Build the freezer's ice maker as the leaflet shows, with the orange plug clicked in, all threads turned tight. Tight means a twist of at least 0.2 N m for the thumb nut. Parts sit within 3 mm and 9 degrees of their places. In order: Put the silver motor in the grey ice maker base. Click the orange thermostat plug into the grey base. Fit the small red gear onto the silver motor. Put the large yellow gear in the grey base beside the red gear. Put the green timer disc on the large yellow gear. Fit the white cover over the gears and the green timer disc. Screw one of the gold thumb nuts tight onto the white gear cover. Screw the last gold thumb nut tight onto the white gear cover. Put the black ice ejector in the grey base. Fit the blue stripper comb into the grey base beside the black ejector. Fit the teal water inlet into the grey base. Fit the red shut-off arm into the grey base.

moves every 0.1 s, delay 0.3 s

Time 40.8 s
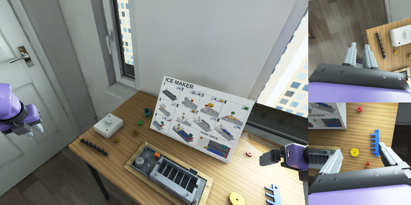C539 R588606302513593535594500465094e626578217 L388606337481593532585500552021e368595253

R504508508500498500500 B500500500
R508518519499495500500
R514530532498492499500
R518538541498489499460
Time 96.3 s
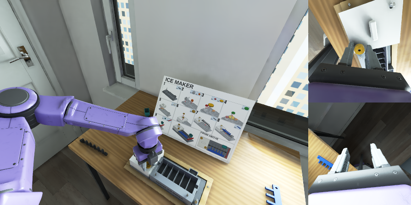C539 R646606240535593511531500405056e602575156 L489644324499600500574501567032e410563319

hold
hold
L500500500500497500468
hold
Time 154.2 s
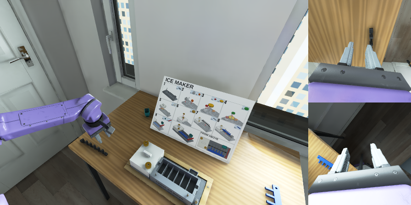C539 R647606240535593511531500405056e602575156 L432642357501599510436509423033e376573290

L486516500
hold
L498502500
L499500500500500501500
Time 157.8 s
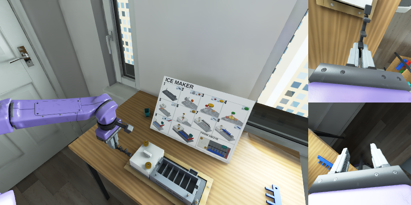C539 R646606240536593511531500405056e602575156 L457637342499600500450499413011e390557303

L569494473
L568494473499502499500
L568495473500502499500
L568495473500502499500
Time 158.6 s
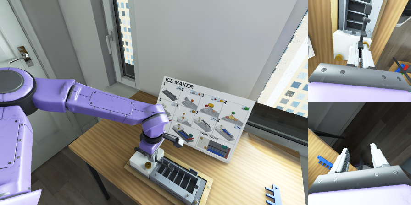C539 R646606240536593511531500405056e602575156 L499634325499600500446499416011e424548318

L523534492
L509527497
hold
hold
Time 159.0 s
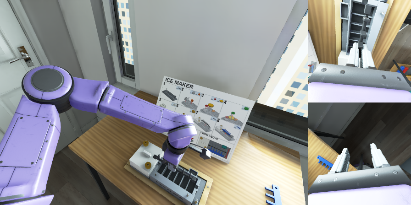C539 R646606240535593511531500405056e602575156 L515639318498600500445499416011e440551321

L500501500
hold
hold
L500505501499500499500
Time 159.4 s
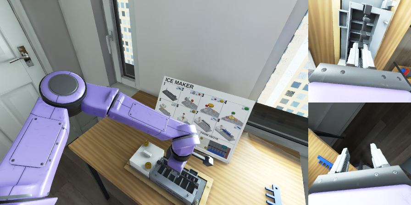C539 R647606240536593511531500405056e602575156 L517645318499600500445500416011e442553322

L500510501
L500515501
L500515501
L500511501
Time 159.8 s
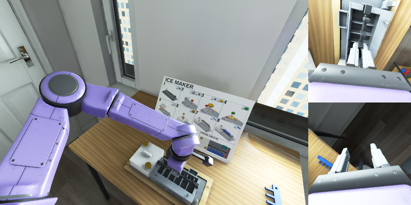C539 R646606240535593511531500405056e602575156 L517646318500600500445500416011e441554322

hold
L500502500
hold
hold
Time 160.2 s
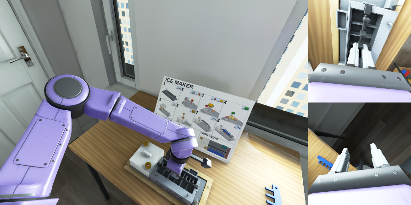C539 R646606240535593511531500405056e602575156 L517650318500600499445499416011e442556323

L500501500499500500510
L500501500499500500506
hold
hold
R495505505499497501500 L499491500
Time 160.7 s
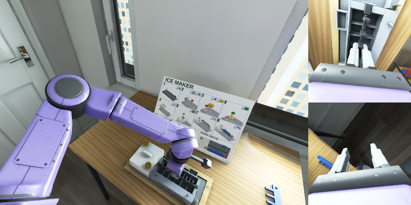C539 R646606240535593511531500405056e602575156 L517650318500600499445499416020e443556323

R488514514498492502500 L498477500
R477526526495486503500 L489465506501495500500
R468536536494481505500 L472462516502487500500
R461542542493478506486 L454468526503478501500
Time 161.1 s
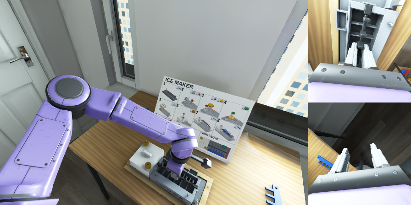C539 R646607241535593511532500405056e603575157 L517649318500600499445499416017e442555322

R457544545493476506500 L440477532503472501500
R453544544493476506500 L434485535503469501500
R452544543494475506500 L432490536503467501500
R449544540494476507500 L432493537504467501500
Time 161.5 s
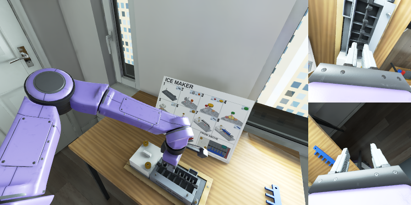C539 R636618252528595512550496414042e610576165 L508638323500600501458501409017e428549320

R447544537493475509500 L431493537504467501500
R445544534491476510500 L431494537505466500500
R444545530490476512500 L430494536505465500500
R450544525491479512500 L430494533505463500500
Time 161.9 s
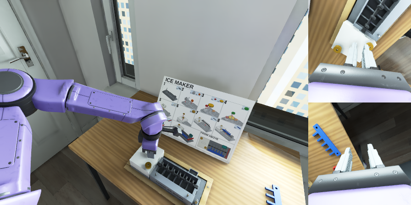C539 R622632265518598510571494430042e619577178 L487634335499600504491504400017e409550314

R462542517493484510500 L430494530505461499500
R477533510 L432494525506459499500
R489521504498496503500 L436495520506457498500
L441496514507457498500
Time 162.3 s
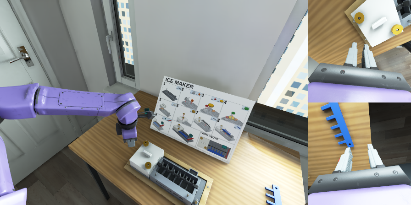C539 R605646275504600503587498451042e625581195 L466632346497600509529509405017e393554305

L446498508507456498500
L451498503507457498500
R500500500 L454498498507457497500
L455495495507457496500
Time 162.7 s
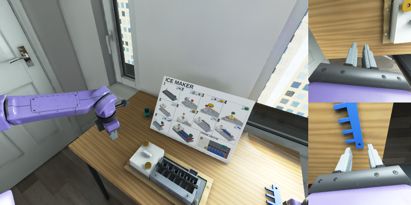C539 R601653277500600500590500456042e625582198 L446630352495599513568513428017e381563295

L453493491508457496500e481567464
L449487488509457496500e487565461
L442481484510457497500e491555457
L436474481510459497500
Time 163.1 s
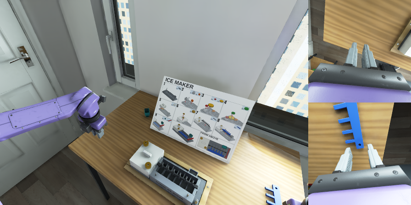C539 R601653277500600500590500456042e625582198 L431629352492598518594513468017e373581285

L434468477510463497500
L435464476510468497500
L436462475509472498500
L441463477508476498500
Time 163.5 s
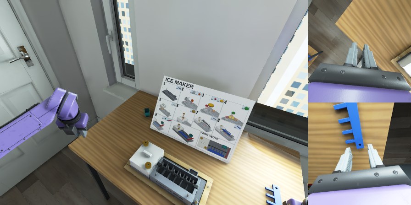C539 R601653277500600500590500456042e625582198 L414623348488596524599509513017e370597271

L449468479507479499500
L463476485506485499500
L478486491503491500500
hold
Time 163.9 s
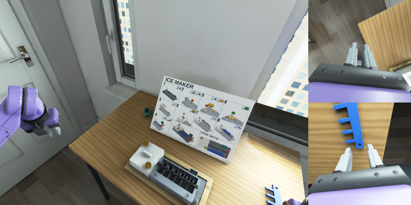C539 R601653277500600500590500456042e625582198 L395611340484594530591502542017e370602259

hold
hold
hold
R500508500
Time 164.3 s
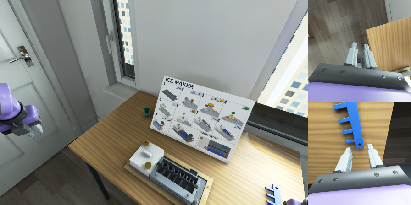C539 R601653277500600500590500456042e625582198 L387607337482593531586500551017e369602256

R501517500
R501523499
R501523500
R500515500
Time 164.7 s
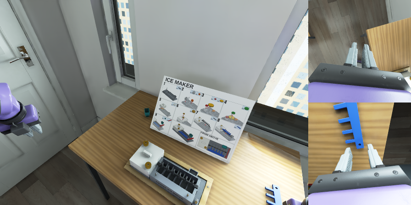C539 R601654277500600500590500456042e625582199 L387606337481593531586500551017e369602256

R500508500
hold
hold
hold
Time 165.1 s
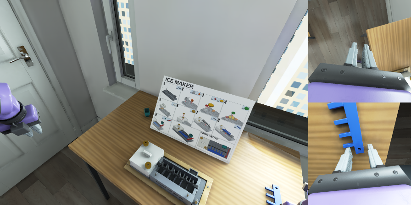C539 R601660277500600500590500456042e626583200 L387606337481593531586500551017e369602256

R500500500500500500460
R500500500500500500460
R500500500500500500466
hold
hold
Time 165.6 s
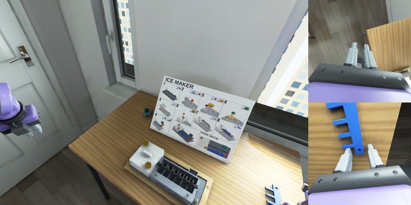C539 R601661277500600500590500456021e626583200 L387606337481593531586500551017e369602256

hold
R498487501500501500500
R493475504500503500500
R478468514500510500500e501501515
R462470524500518500500e503506532
R449477533500524500500
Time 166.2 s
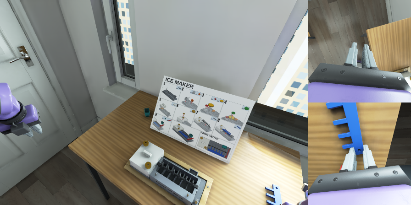C539 R600658277500600500589500455021e625583200 L387606337481593531586500551017e369602256

R443482537500527500500
R440486537500528500500
R439487535500529500500
R436488531501530501500e484512564
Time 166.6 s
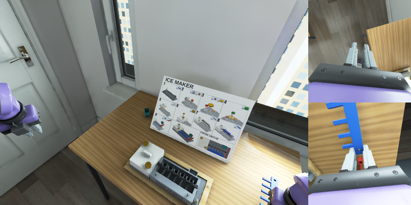C539 R587649286501600500577499437021e626585212 L387606337481593531586500551017e369602256

R435487527501530501500e479513562
R433487522501531501500e475514559
R432487518500531501500e470514558
R431487515500531500500
